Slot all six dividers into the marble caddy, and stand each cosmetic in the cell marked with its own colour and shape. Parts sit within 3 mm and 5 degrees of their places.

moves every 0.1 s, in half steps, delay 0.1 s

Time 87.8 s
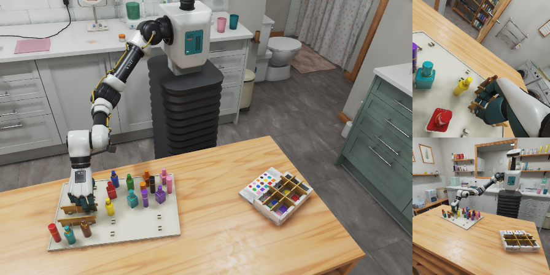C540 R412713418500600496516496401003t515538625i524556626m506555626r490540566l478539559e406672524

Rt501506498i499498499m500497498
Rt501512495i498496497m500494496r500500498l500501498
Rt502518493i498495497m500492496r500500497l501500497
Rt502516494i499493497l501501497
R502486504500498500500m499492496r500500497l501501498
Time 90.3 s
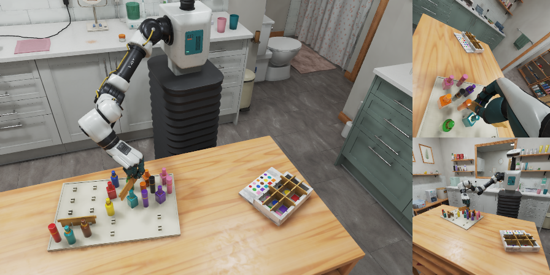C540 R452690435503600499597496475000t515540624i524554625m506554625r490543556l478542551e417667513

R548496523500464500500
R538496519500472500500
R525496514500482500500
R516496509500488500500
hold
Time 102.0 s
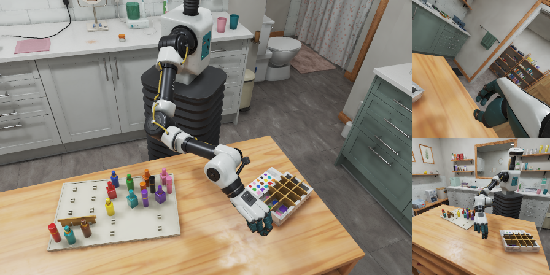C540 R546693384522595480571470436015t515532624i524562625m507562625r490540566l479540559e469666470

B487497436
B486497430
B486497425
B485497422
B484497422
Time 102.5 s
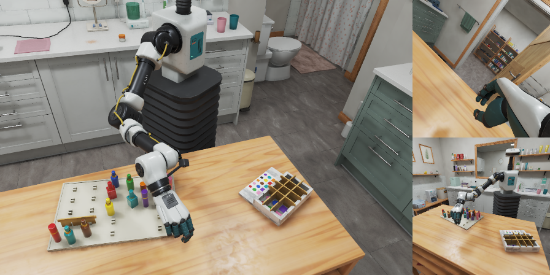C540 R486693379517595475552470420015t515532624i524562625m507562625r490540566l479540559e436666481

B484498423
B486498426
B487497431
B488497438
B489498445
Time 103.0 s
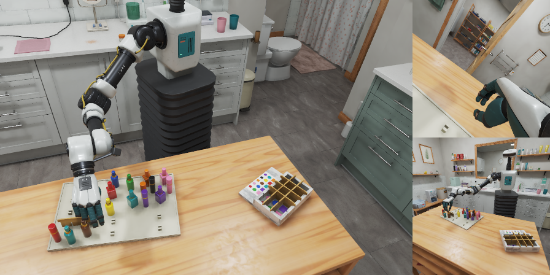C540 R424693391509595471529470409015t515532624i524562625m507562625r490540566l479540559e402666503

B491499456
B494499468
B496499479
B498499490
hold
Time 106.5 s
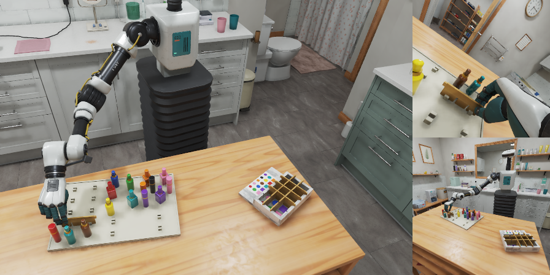C540 R394713402505595470516470406002t515538625i524555625m507554627r490540566l479540559e392672520

Rt501513496i499498498m499493497r500501498l500500499
Rt502519494i498496497m500491496r500500497l500500497
R502486504t502519494i498493498m499491496
R502472504500504500500t502517494i498493498m499490495r500500497l501500497
R505448504500508500500r500500497
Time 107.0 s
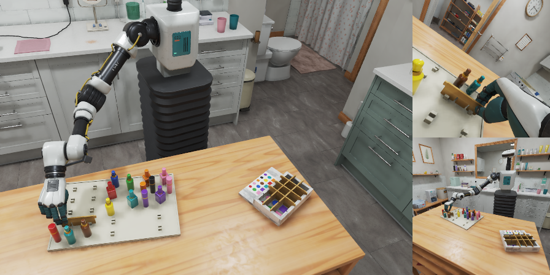C540 R394712403505595470515470406000t515540625i523555625m506554626r490540563l479540557e391672520

R512422504500514500500l501501498
R528410509503522500500r500500497l500500498
R549412514504532498500
R567432517504538498500t501517494r500501497l500500498
R578456519503538500500
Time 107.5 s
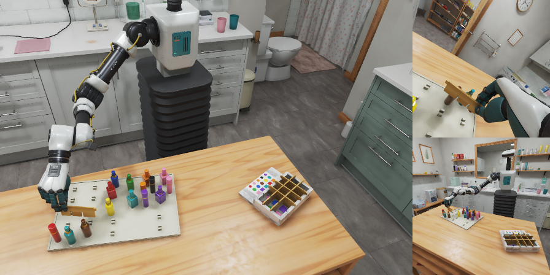C540 R399696404501596471500471404000t515540625i523555625m506553626r491540559l479540554e390671520

R587476520503540500500
R592488521504540498500r499501499l500501499
R596496522504540498500
R596498522503538500500
R595498523503538500500m499491496r500501499l500501499
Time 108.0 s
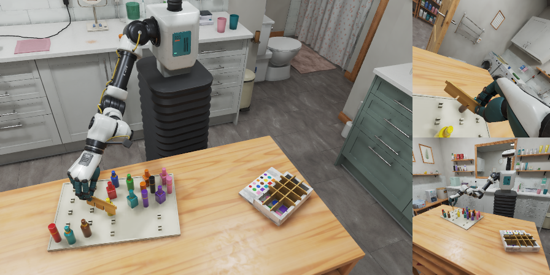C540 R420690409493597475466474410000t515540625i523555625m506553626r490541557l479541552e416682515

R592498524504540498500
R593496522504540498500
R593496522504538498500
R593496522504538501500
R590498523504538501500
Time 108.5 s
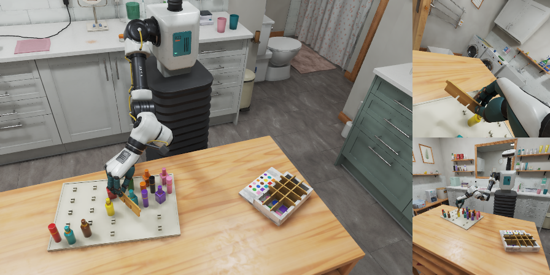C540 R446690415487597482434478428000t515540625i523555625m505553626r490542556l478542551e453680513

R586496522503536500500
R577496520501534498500
R562496517501528498500
R543496512503518500500t500517493i499492497m500492496r500501500
R524496508503510500500
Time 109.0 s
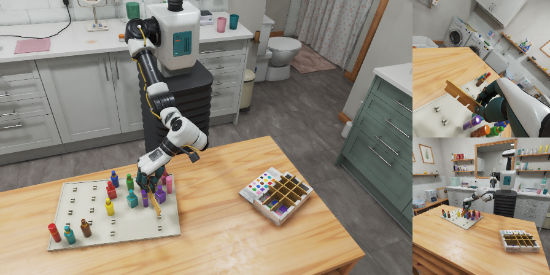C540 R465690419483598489416479450000t515540625i523555625m505553626r490542556l478542551e469669510

R509496504501504498500
hold
hold
hold
hold
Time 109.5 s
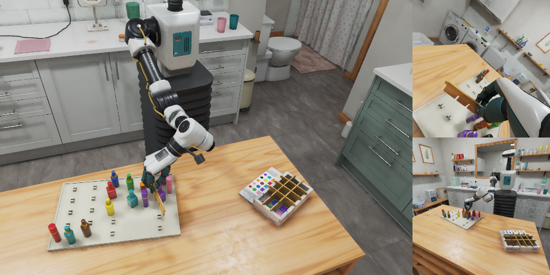C540 R467690420483598490415480452000t515539625i523554625m506553626r490543556l478542551e470668510

B501503502
B504511507
B509524514
B514536522
B517546528
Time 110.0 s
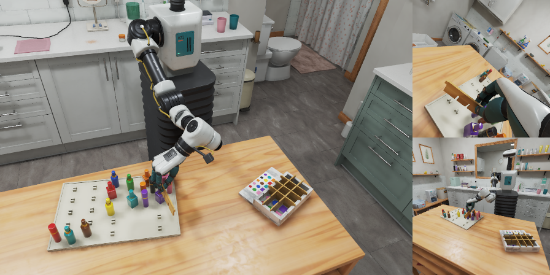C540 R478690420484598490416481449000t515539625i523554625m506553626r490543556l478542551e477668510

B520554533
B521558535
B521559536
B520558535
B519553532
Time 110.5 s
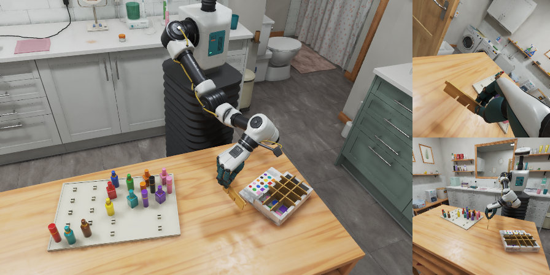C540 R533690427484598488423480439000t515539625i523554625m506553626r490543556l478542551e517668516

B517546528
B513536523
B509524516
B504511508
hold
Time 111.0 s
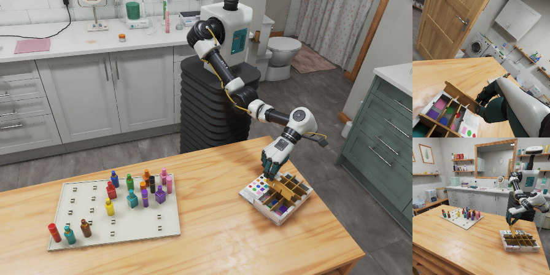C540 R569689436485598486429480433000t515539625i523554625m506553626r490543556l478542551e548668523

hold
hold
hold
hold
hold
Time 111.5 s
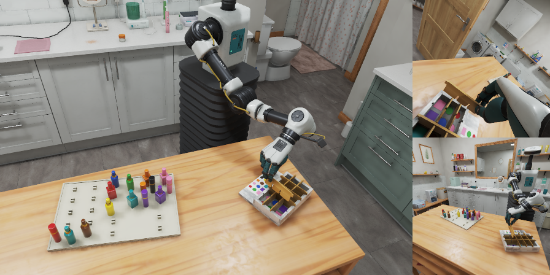C540 R567690435486598487429481433000t515539625i523554625m506553626r490543556l478542551e548668523

hold
Rt499517494m500493497
hold
hold
hold
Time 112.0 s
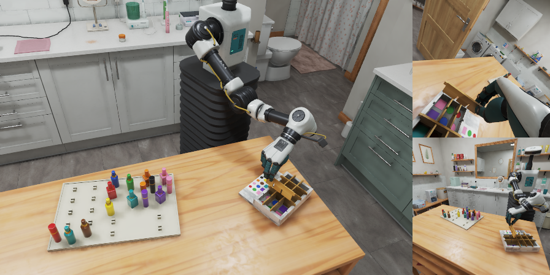C540 R567690435486598487429481433000t514539625i523554625m507553626r490543556l478542551e549668523

hold
hold
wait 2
R499510502500500497500
R499526502500498493500
R499542502500498490500
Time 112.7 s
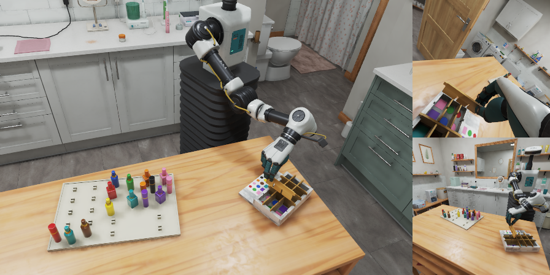C540 R567691435486598487428481433000t514539625i523554625m507553626r490543556l478542551e549668523

R499546502500498490500
R498538503
R499524504500498497500
R500508503500500497500
R500500503
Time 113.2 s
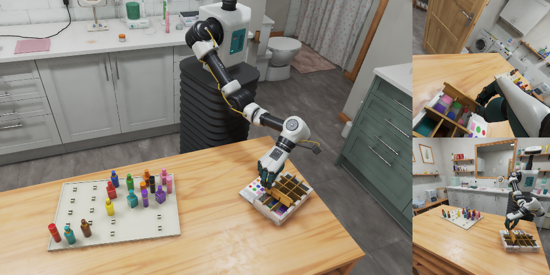C540 R567701435493599487429486431000t514539625i523554625m507553626r490543556l478542551e546673525

hold
hold
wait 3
R500504503
R500512503
R499518504
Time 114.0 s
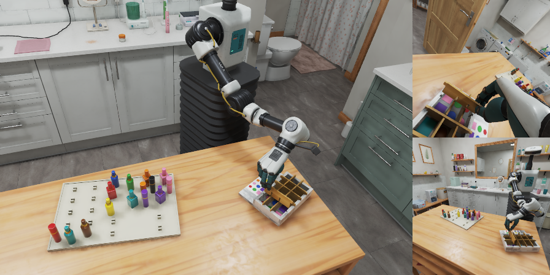C540 R567702435494599487428486432000t514539625i523554625m507553626r490543556l478542551e545673525

R499516504t501517494m499492496
R499510504
R499504504499498502500
R500502503500498503500
R500502503504500505500
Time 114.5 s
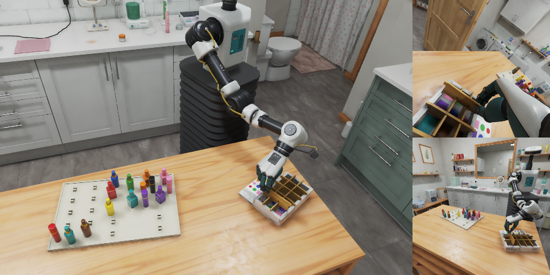C540 R567706435493599487429486431000t515539625i523554625m507553626r490543556l478542551e545674526

R502506501506500505500
R503510500505500504500
R501514498503500502500
R502514501
R500514503502500501500
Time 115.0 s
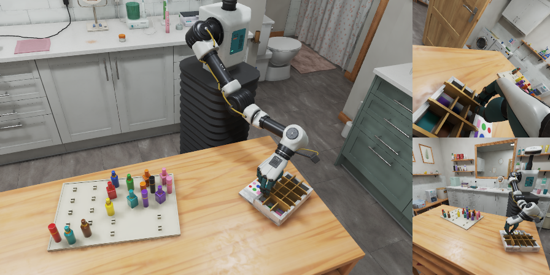C540 R567709435490599491429486431000t515539625i523554625m507553626r490543556l478542551e546672524

R500510503
R500506503
hold
hold
hold
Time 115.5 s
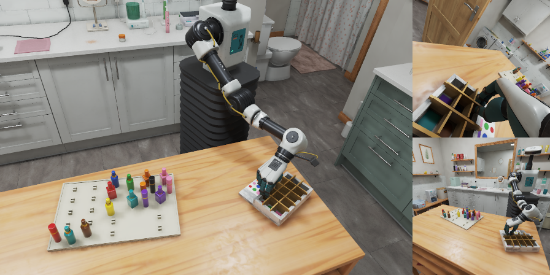C540 R568712435489599491429486431000t515539625i523554625m507553626r490543556l478542551e546671524

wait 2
R499502504t500509497i499496498m499496498
Rt500501500i500499500m500499500
Rt500498500i500502500m500502500
R499500504t500496500i500504500m500504500
R499488504500498500500t500493499i501509500m500510500r500499502l500499501
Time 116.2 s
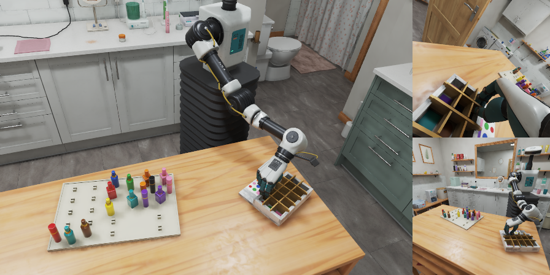C540 R568712435489599491429486431003t515536625i523556625m507554625r490543556l478542551e546671524

R498468503500496500500i500507500m500510500r500500504l500500503
R492440497501490498500t500497499i500503500m500506499r500499503l500499503
R481422488501482498500m500501500r500498506l501498506
R459422472502474497500m500498500r500498505
R438436456505468496500t500501500r500499505l500500503
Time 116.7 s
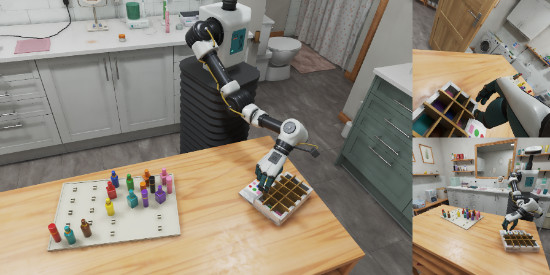C540 R565701433491599491436487424015t515532624i524561625m507563625r490541562l478540556e544673524

R420456443505464496500l500500502
R415476439505462496500r500500502
R414490438504462498500
R415492437504464498500
R422494444504468498500
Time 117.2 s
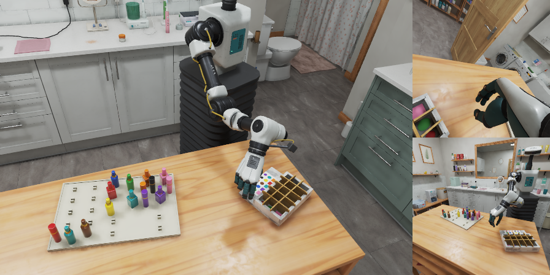C540 R545694418496600494464493407014t515532624i524561625m507561625r490540566l478539559e527674514

R433494453502472497500
R452496467502480497500
R470496480501486498500
R486494492
hold
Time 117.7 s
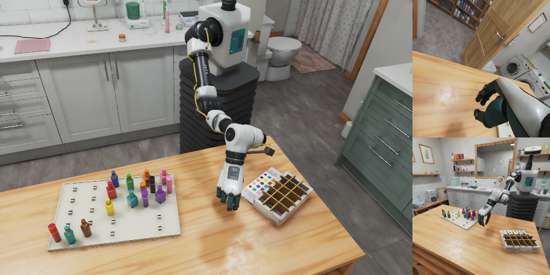C540 R531693407499600497483496402014t515532624i524561625m507561625r490540566l478539559e512670507

hold
hold
B500499499
B500494495
B499487490
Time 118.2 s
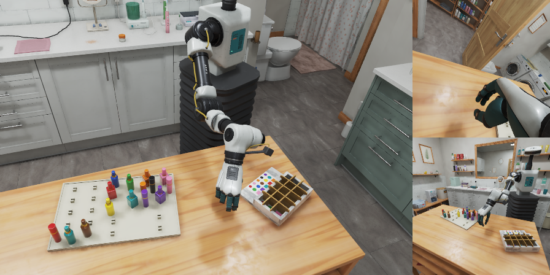C540 R531693407499600496482496402014t515532624i524561625m507561625r490540566l478539559e512670507

B498479486
B498473481
B497467476
B496461472
B496457470
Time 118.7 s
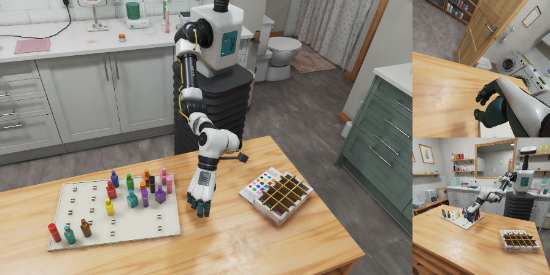C540 R505693400499600496475496403014t515532624i524561625m507561625r490540566l478539559e496670501

B496454467
B495452465
B495451464
B495450464
B495451464
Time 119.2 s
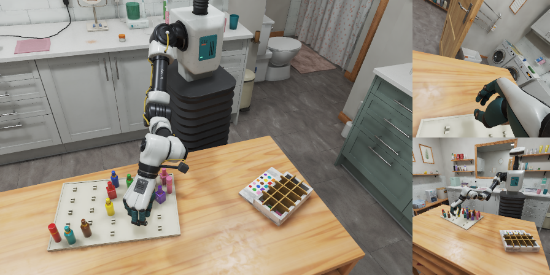C540 R458693391498600497463496407014t515532624i524561625m507561625r490540566l478539559e463671493

B495452465
B495455467
B496459470
B497464474
B497469478
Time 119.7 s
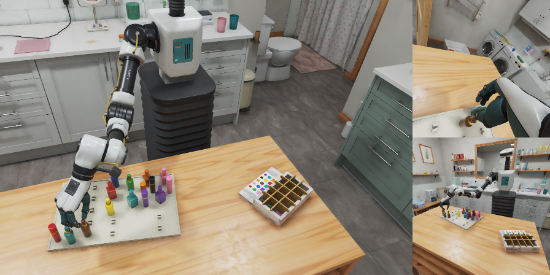C540 R408693389498600497451496413014t515532624i524561625m507561625r490540566l478539559e423671489

B497475482
B498481486
B499488491
hold
hold
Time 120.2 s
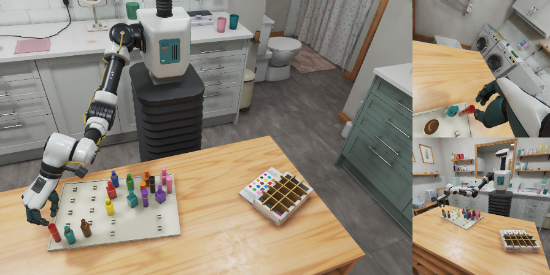C540 R392693390498600497448496415014t515532624i524561625m507561625r490540566l478539559e411671489

hold
hold
hold
hold
hold
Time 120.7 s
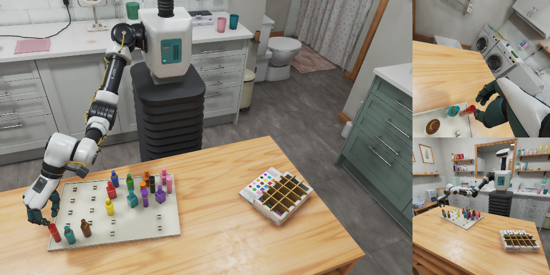C540 R392693390498600497448496415014t515532624i524561625m507561625r490540566l478539559e411670489

hold
hold
hold
R500496503
hold
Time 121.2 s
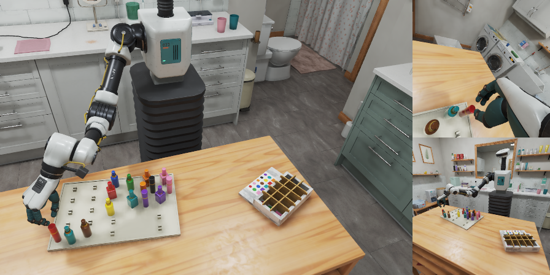C540 R392693390498600497448496415014t515532624i524561625m507561625r490540566l478539559e411671489

hold
hold
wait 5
R500510503t500492500i500508500m500508500
R499528502
R499544502
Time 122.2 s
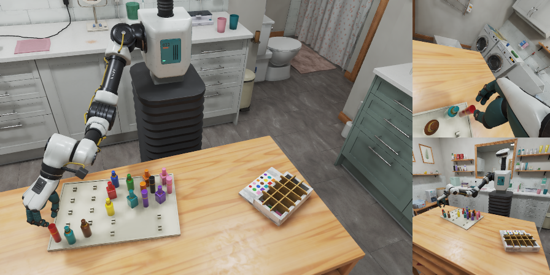C540 R392695390498600497448496415021t515529624i524565625m507565625r490540566l478539559e411671489

R500546503
R502538504
R502524504
R502508501
hold
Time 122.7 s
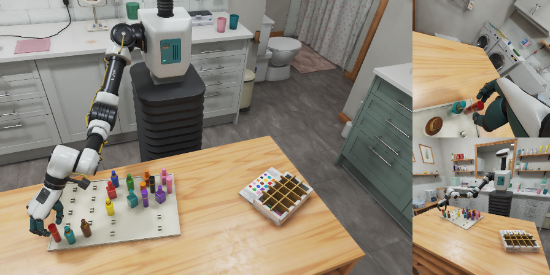C540 R392705390498600497448496415029t515525624i524569625m507569625r490540566l478539559e411673491

hold
hold
Rt501507500i497493500m497493500
hold
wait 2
Rt500503500i500497500
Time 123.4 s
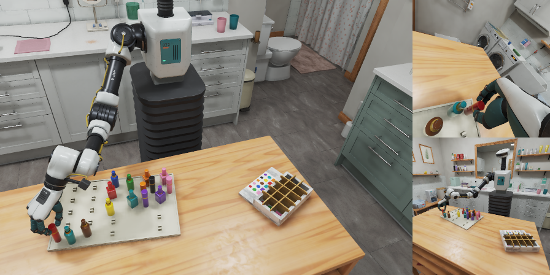C540 R392705390498600497448496415018t515530624i521564625m504563625r490540566l478539559e411673491

Rt500504500i500496500
Rt500505500i500494500
Rt500506500i500494499
Rt500506499i500493498
Rt501507498i500496498
hold
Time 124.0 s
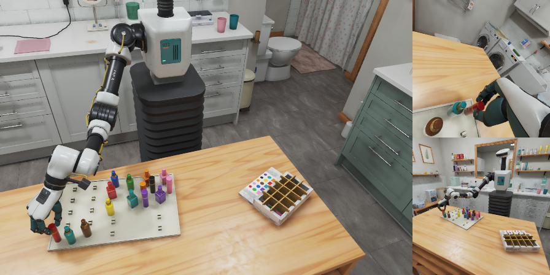C540 R392705390498600497448496415016t515531625i521562626m504562625r490540566l478539559e411673491

hold
hold
R502482504
R502462504500498500500
R500430503500496500500
